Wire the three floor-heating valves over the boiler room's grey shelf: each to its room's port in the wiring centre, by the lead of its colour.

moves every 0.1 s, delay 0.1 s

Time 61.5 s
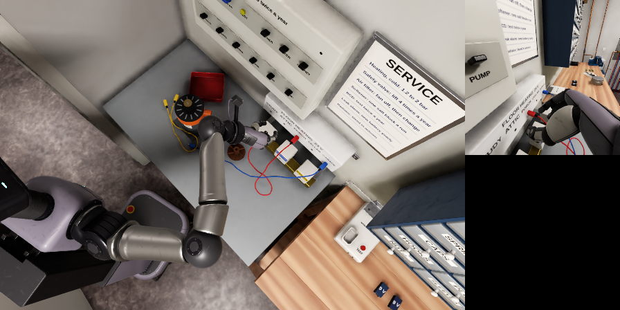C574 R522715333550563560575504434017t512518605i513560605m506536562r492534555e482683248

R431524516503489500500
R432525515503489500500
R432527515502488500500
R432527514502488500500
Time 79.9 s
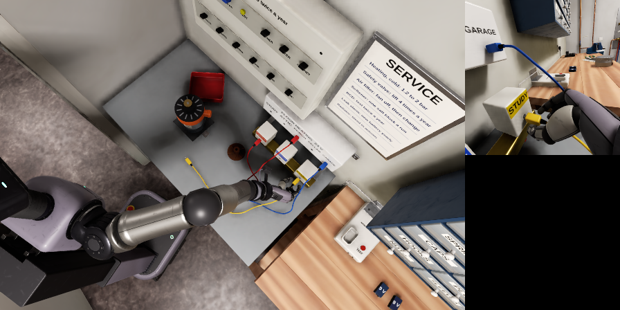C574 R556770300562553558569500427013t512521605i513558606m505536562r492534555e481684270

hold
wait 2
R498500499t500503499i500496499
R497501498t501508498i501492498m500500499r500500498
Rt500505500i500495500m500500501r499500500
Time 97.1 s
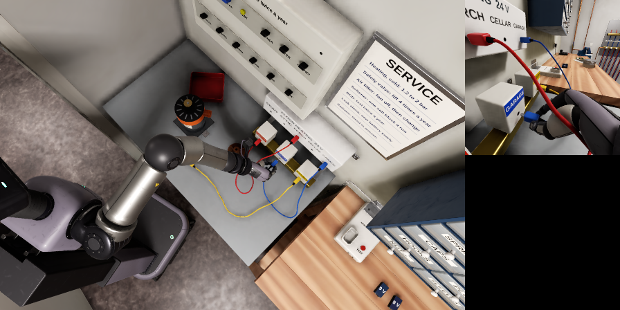C574 R537769316556570545563500423003t512528605i513550606m506538553r492536547e458678302

R503499504
R503499505
R502499505
R502499504t502511497i502489496
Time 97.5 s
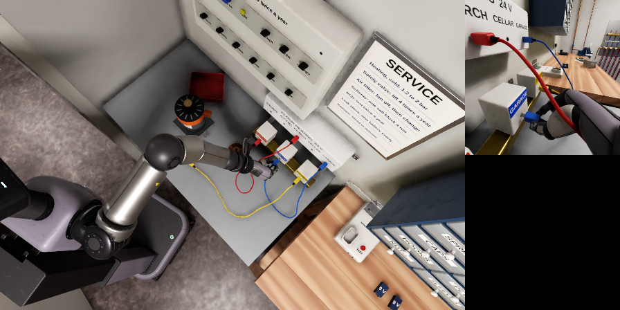C574 R538769317556570545563500422003t511528605i513550606m506538553r492536547e458679303

Rt502513496i502487495
Rt503514496i503485495
Rt503516495i503484494m500500499
Rt504518494i503482493
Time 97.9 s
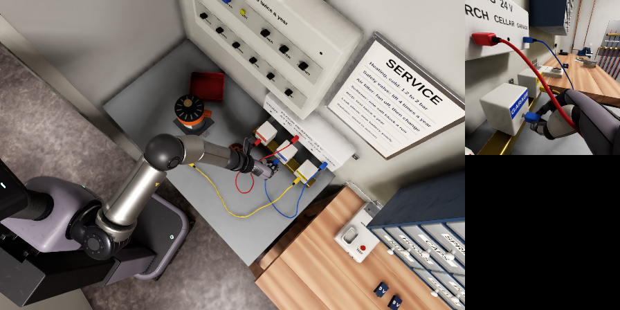C574 R538769317556570545563500422002t511529605i515550606m506538553r492536547e459679303

Rt503519493i502480492
Rt504518493
R500499503500501500500t505526488i504473486m500500501
R499499506500504500500t508537477i507462474
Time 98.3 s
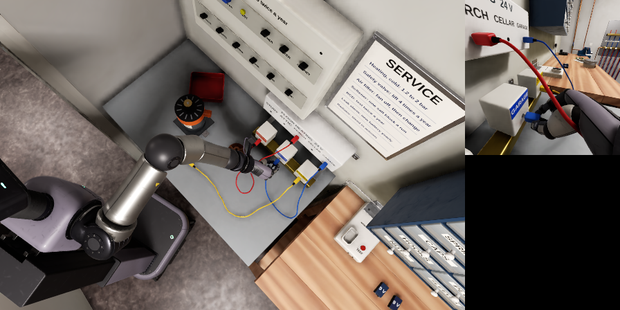C574 R538769317556570545563500422001t510530604i515550606m506538553r492536547e459679303

R499499509500507500500t509541473i508458469
R499500511500509500500
R500500513500510500500m500500499e496509508
R502500513500510500500
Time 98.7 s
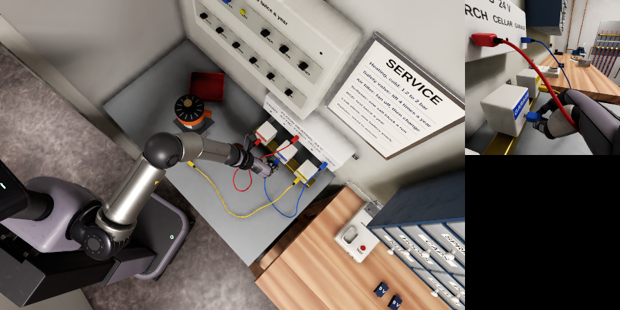C574 R538769319560570540555500417000t508534603i513553606m506538553r492536547e457680305

R503500513500509500500
R503501512500506500500t511534476i511453468
R503501511500504500500t511530478
hold
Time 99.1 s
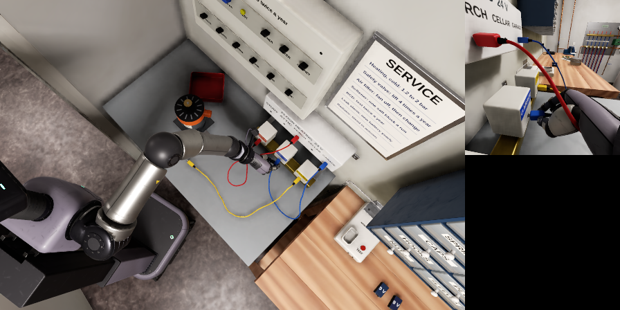C574 R539769321563570534548499412000t505542599i513559607m506538552r492536547e458683306

hold
Rt513526482
hold
hold
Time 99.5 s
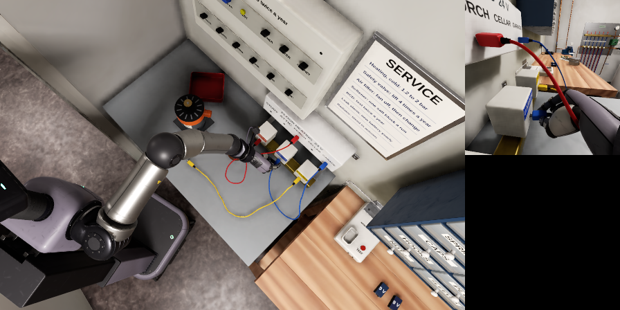C574 R540769321564570533547499412000t504544598i513559607m506538552r492536547e458683306

hold
R499500502t513523485i509451470
R499499500t513519489i508455476
R499498499t511511495i505462483m500500502r500499501
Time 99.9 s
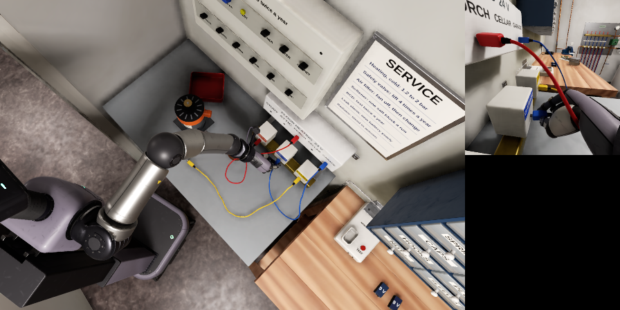C574 R540769321563570533547500412000t503544598i514559607m506538552r492536547e458683306

R498498500t508493503i501482494m499499506r500499504
Rt506481505i499498498r500498507
Rt508481504i499502498m500499507
Rt509484502i499504499r500499505
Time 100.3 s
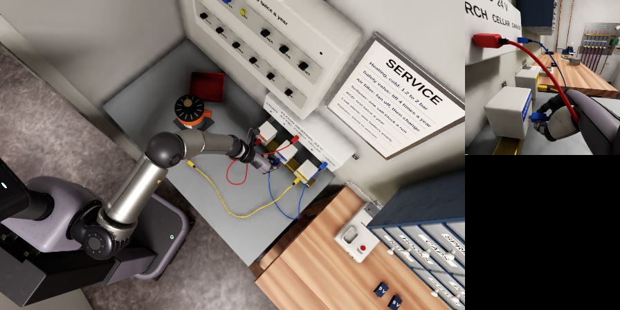C574 R540768321563570534547500412007t509527603i513557606m505537558r492534553e458682306

Rt504492501m500499503r500499504
R499499500t501498501m500500502r500500504
Rt499501500
R499500498501497498500t499502500i499498500r500500501
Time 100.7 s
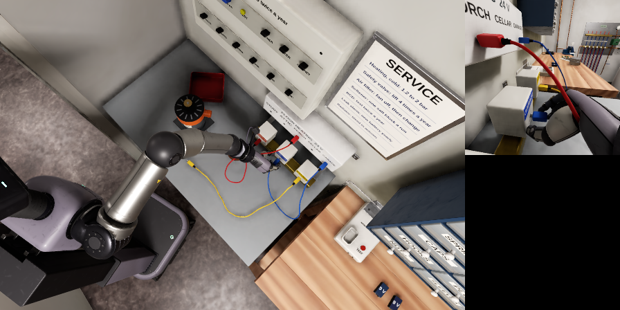C574 R540769321563570534547500412016t513520605i512560605m505536562r492534557e458682306

R498500497503494496500i500498500r500500499
R497501495504491494500i500497500r500500498
R497500494504490493500i500498500
R497501493504490493500i500499500e492506509
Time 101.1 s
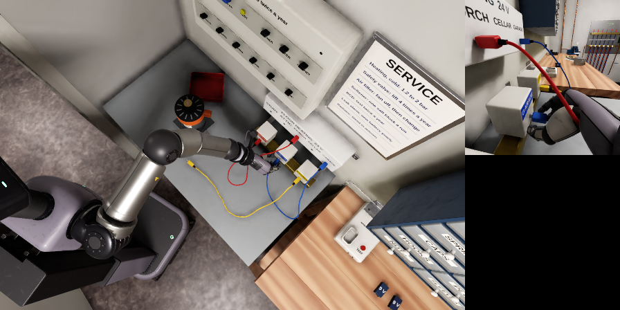C574 R539769320564565541554500416013t512521604i512558605m506536562r492534556e455683308

R497501494505491493500e496505505
R497501495505491494500e501504501
R498501496504492495500
R498500496504493496500
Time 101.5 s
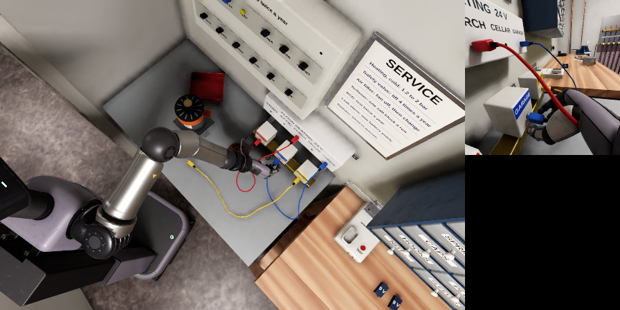C574 R539769319563559551563500422013t512521604i512558605m506536562r492534556e455684309

R498500497504494496500
R498500497503495497500
R498500498503496497500
R498500499502497498500
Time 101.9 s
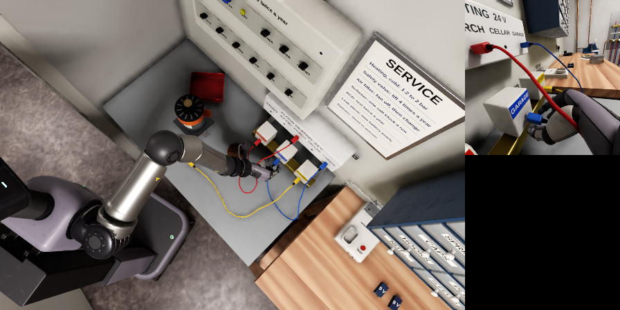C574 R539769318562554556567500426013t512521604i512558605m506536562r492534556e458684307

R498500499501498498500
hold
R498499499500499499500
hold
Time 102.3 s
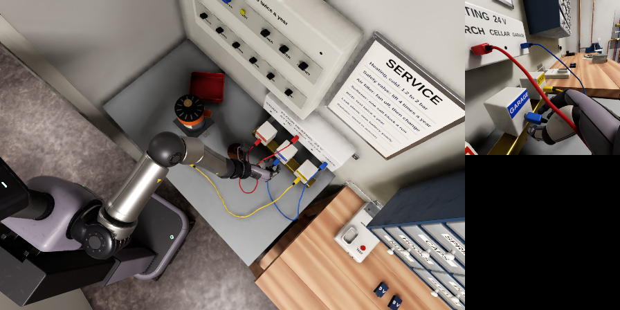C574 R539770318562553558569500427013t512521604i512558605m506536562r492534556e458684306

hold
Rr500500499
hold
R499499500t500503500i500498500
R499501498t501507499i501493499m500500499r500500499
R499502498t500505500i500495500m500500501r500500501
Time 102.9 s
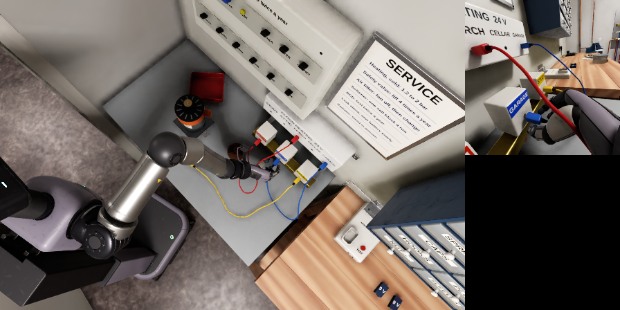C574 R539770318562553558569500427010t513523604i513556605m506536562r492534555e459684306

Rt500504500i500496500r500500501
Rt499503501i500497501m500500501
Rt500503500i501496500
Ri500498500
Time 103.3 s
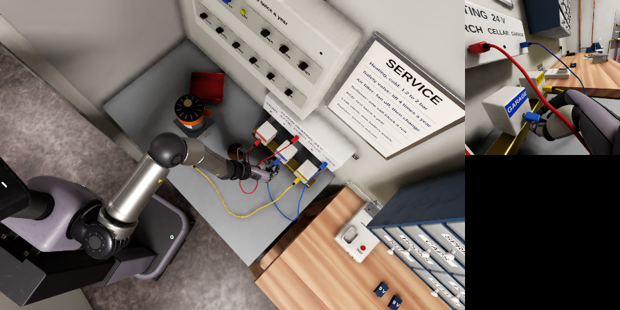C574 R539770317562553558569500427003t513528605i513551606m506536563r492534556e459685306

Rt501506498i501494498m500500499
Rt501510497i502490497m500500498r500500498
Rt501513496i502487496m500500497
Rr500500497
Rm500500497
Rm500500497r500500498
Ri502488496r500500498
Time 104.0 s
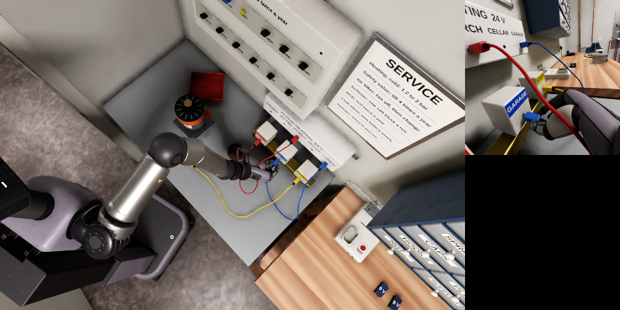C574 R539770317562553558569500427002t512528605i513550606m506537558r492534552e459685306

Rm500500497r500500498
hold
Rt502517494i503484493m500500497r500500498
R498497502500503500500t504529486i506472485m500501498r500501498
R498495505500507500500t506541474i509461472
R499494508500510500500t507541473m500501499r500501499
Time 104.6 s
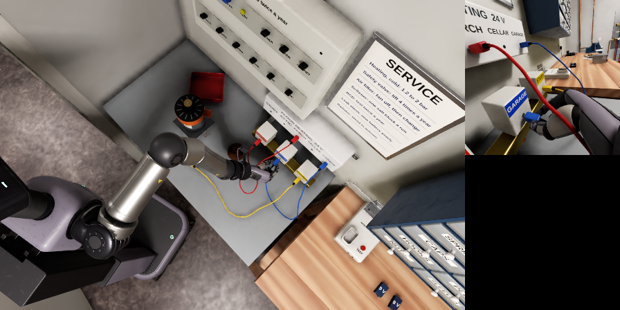C574 R539770317563553557568500426001t512529604i513549605m506537554r492534549e458685307

R499496511500511500500m500500499r500501499
R501497512500510500500i510461472
R503499513501509500500t508539474i510460471r500501498e490509511
R504499513501507500500
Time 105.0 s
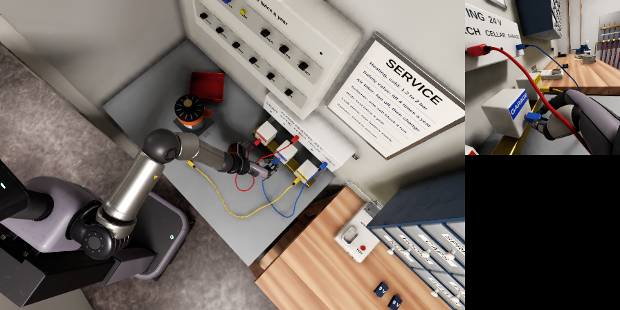C574 R538769319569553549558500419000t511532603i513551606m506538553r492536548e454686310

R504499512
R504500510500502500500
Rt510535476
R504500508500500499500
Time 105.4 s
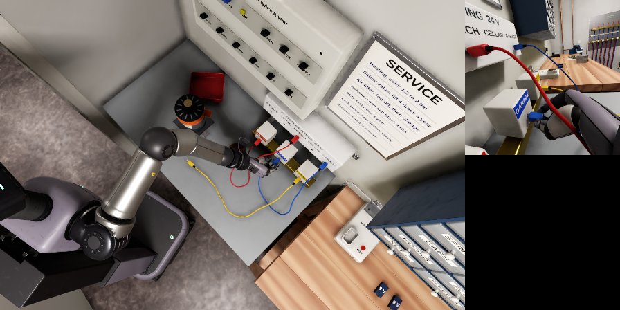C574 R539769320571553545554500416000t508536602i512554606m506537553r492536547e453688312

hold
hold
hold
Rt511532478
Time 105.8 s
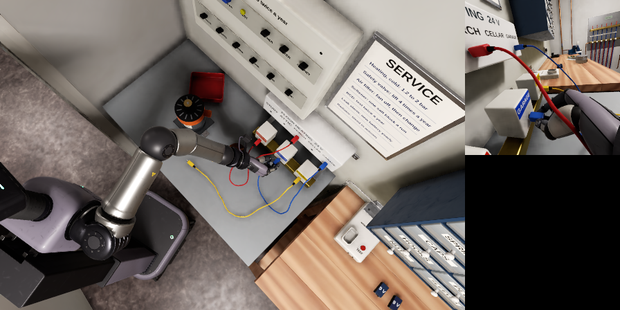C574 R539769321572553545553500415000t507537601i512555606m506537553r492536547e453688312

R503500507
R504499507500498500500
R505498508
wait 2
R504499507
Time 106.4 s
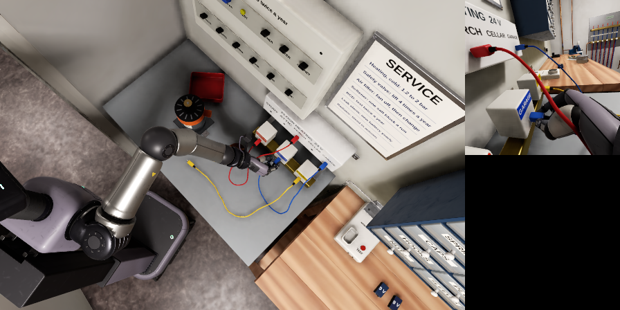C574 R539769321572553545554500416000t507537601i512555606m506537553r492536547e453688312

hold
hold
R504500508
R504500508500501500500
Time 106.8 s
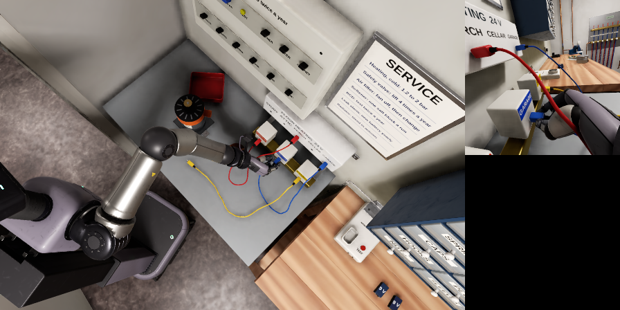C574 R539769321571553545554500416000t507537601i512555606m506537553r492536547e453688311

R504500509
R504500509500502499500
hold
hold
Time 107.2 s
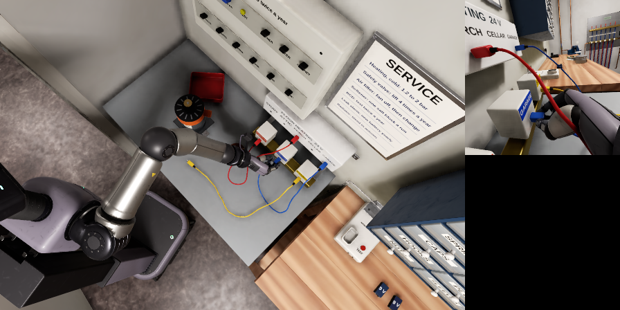C574 R539768321573553544551500414000t506537601i512555606m506537553r492536547e453688312

hold
hold
R501499503t512529482i510456473m500500499
R499499500t511525486i509459477
R499499498t509516492i506468485m500500502r500499502
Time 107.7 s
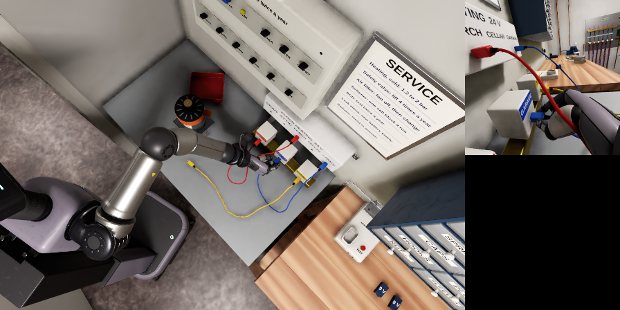C574 R539768321573553543551500414000t506537601i512555606m506537553r492536547e453688312

R500498497t507498501i502488496m500499504r500499504
R501498497t506485503i500504499m499499508r500497506
R500497495t506483502i500506499m499500505r500498507
R495492490t504484502i499508500m500500503r500499506
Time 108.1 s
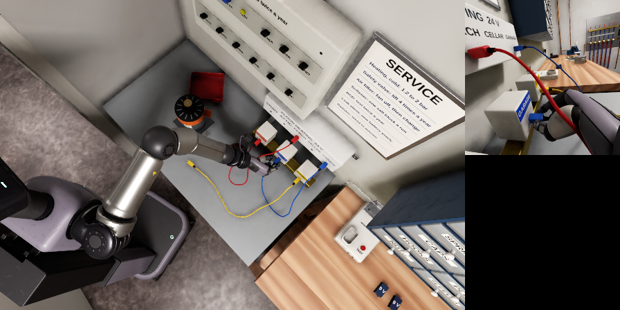C574 R540768320573553544552500414005t511528604i513555605m505536558r492534552e453687311

R490486483500499500500t501492500i499505500m500500502r500500505
R490478474500493500500t500498500i500501500m500500502
R493473467500487500500t499502500r500501500
R499473460500481500500i500499500m500500502r500500499
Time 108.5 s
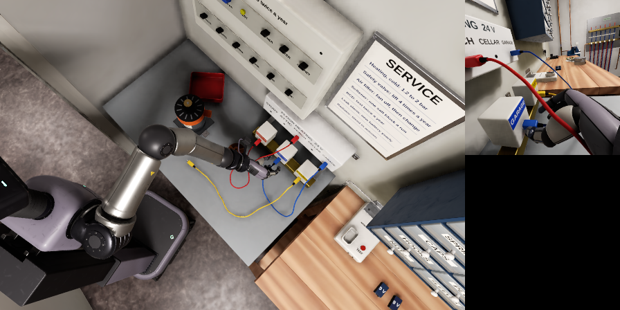C574 R538764315571553546555500416019t513517604i513561605m505536561r492533557e452680309

R503477458500477501500
R494482459499475501500r500500499
R481486462499473501500
R467489466499473501500
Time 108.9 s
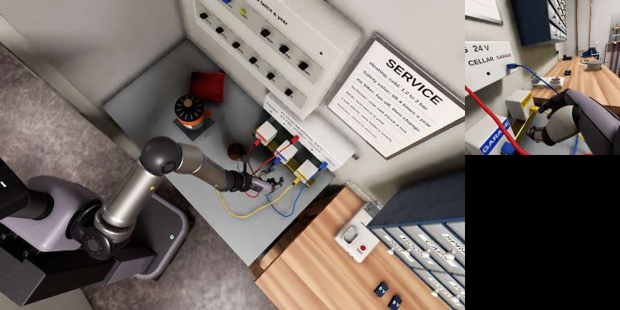C574 R538757302558554561573499432017t512519605i513560605m505536562r492534556e461669292

R458491471500473501500
R454493476500474501500
R453495481500474501500
R451498489500474501500e504494477
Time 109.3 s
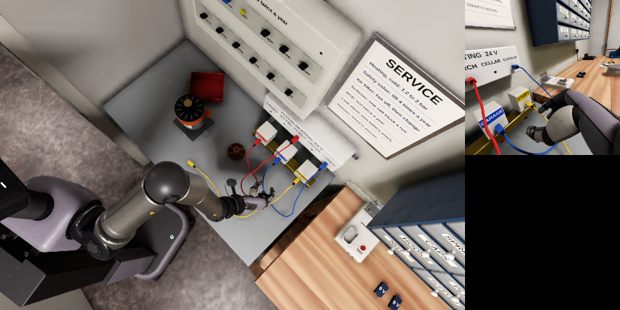C574 R524754292538554575590499456017t512519605i513560605m505536562r492534556e465662277

R451501496500473500500e505499486
R451505506500473500500
R453508514499474500500
R457511522499474500500
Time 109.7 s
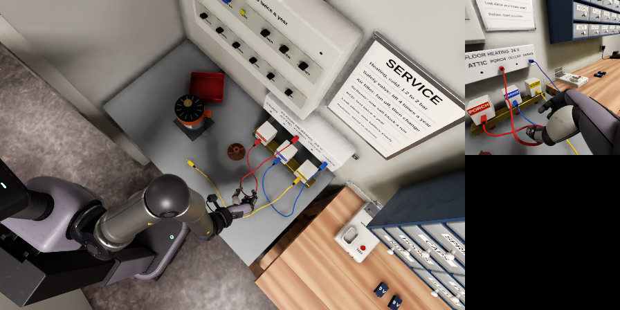C574 R508754292514555583599500483017t512519605i513560605m505536562r492534556e466662274

R461513528499474500500
R463514532500474500500
R465516534499474500500
R465517533499474500500
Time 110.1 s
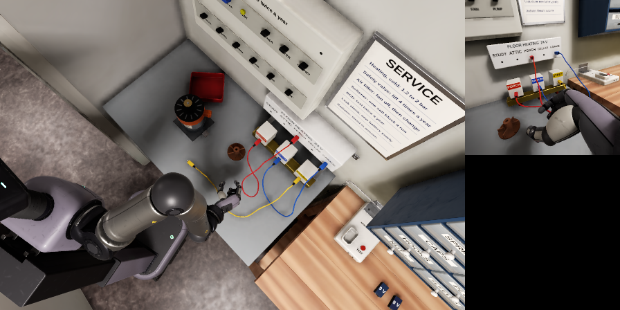C574 R495759300490555583599500512017t512519605i513560605m505536562r492534556e468666277

R465518532499474500500
R464521529499475500500e506520519
R463523527500475500500e506523521
R463527522500475500500
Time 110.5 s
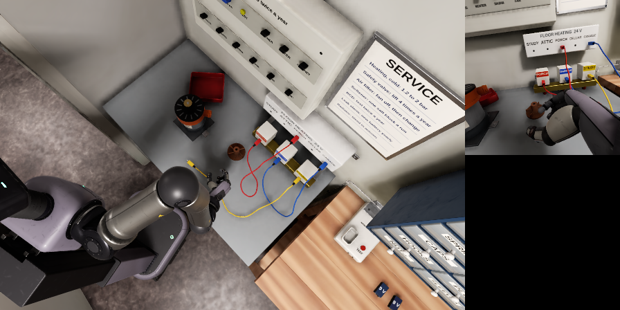C574 R483765310467556576592500540017t512519605i513560605m505536562r492534556e470672283

R464529518500475500500
R468531514499476500500
R472530512499478499500
R477527511499481499500
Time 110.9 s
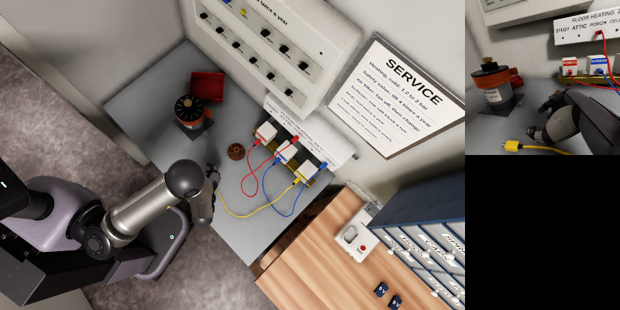C574 R472775316448557564578500563017t512519605i513560605m505536562r492534556e473682289

R482523510500485499500
R487518508500489500500
R490514506
R494509504500497500500
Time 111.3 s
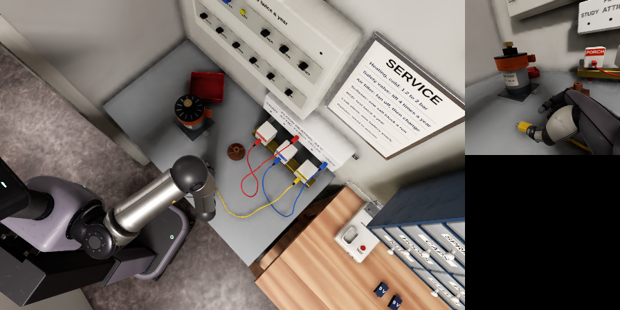C574 R466782319438557554566500575017t512519605i513560605m505536562r492534556e473689292

hold
hold
hold
hold
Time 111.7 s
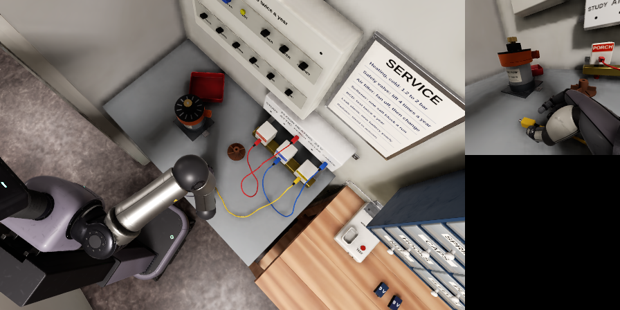C574 R465784319438557553565500576017t512519605i513560605m505536562r492534556e473690293

R495504503
R491509505t500503500i500497500
R490512506
R492511505t501508499i501493499m500500498r500500498
R495507503t500505500i500496500m500501500r500499500
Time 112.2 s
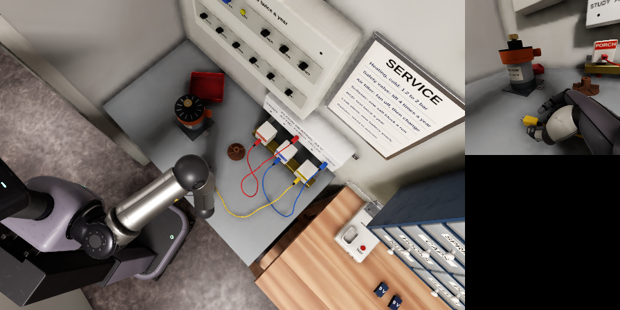C574 R463787321438557553565500576013t513521605i513558605m505536562r492534556e474693294

R497504501t500504500i500496500
Rt500502501m500500501r500500501
R499501500t500503500i500496500
Rt500504500
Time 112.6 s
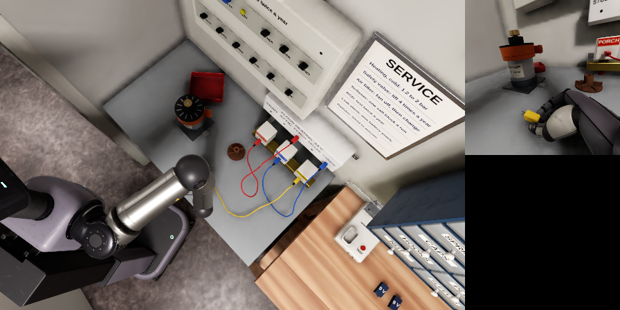C574 R462788321438557554565499576006t513526605i513553605m505537562r492533555e474694294

Rt500506500i500496501
R499497500t500504499i500498499
R500492500t501511497i502490497m500500498r500500499
R501482499t501519493i503482493m500500497r500500497
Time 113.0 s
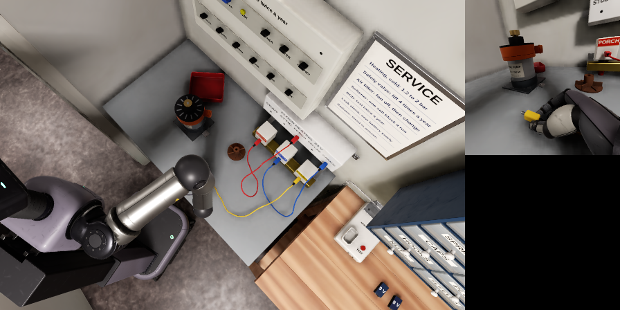C574 R462788321438557553565499576003t513528605i513552606m505536562r492534555e474693294

R501474499t501515495i502486495
R500474498t500510497i501490497m500500497
R500479499t501510497m500500497r500500498
R500487499r500500498
